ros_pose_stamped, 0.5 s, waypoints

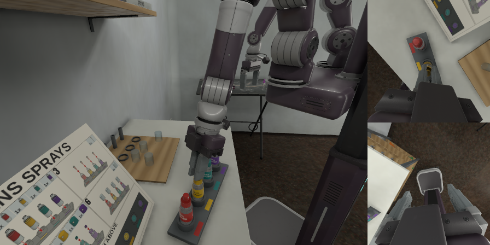R 349 -29 1019, 0 0 -100, 0 -100 0, 94. L 69 571 939, 0 27 -96, 100 -2 0, 12. Base. Camera -230 824 1284, 73 -53 -44, -60 -80 -3
right_pose: {position: {x: 0.3486, y: -0.0285, z: 1.0191}, orientation: {x: 1.000, y: 0.000, z: -0.001, w: 0.001}}
right_gripper: {position: 0.0940}
left_pose: {position: {x: 0.0690, y: 0.5710, z: 0.9394}, orientation: {x: -0.706, y: -0.695, z: -0.096, w: 0.095}}
left_gripper: {position: 0.0124}
base: {forward: 0.0000, left: 0.0000, turn_left: 0.000}

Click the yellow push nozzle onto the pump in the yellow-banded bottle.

right_pose: {position: {x: 0.3490, y: -0.0290, z: 1.0189}, orientation: {x: 1.000, y: 0.000, z: -0.001, w: 0.001}}
left_pose: {position: {x: 0.0691, y: 0.5713, z: 0.9377}, orientation: {x: -0.705, y: -0.696, z: -0.097, w: 0.093}}
left_gripper: {position: 0.0324}
base: {forward: 0.0000, left: -0.0003, turn_left: -0.001}
